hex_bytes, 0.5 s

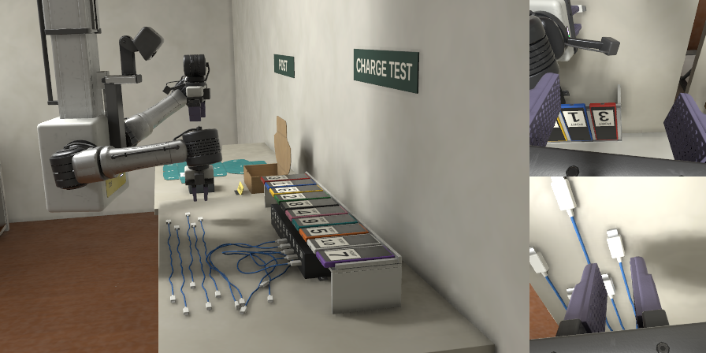R -237 527 1989, -2 99 10, 99 1 12, 25. L -241 265 2090, 0 100 0, 5 0 100, 94. Base. Camera 613, -1 23 97, 100 3 0

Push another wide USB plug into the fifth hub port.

8487D083281081378ABCB800800800800800800000800800800
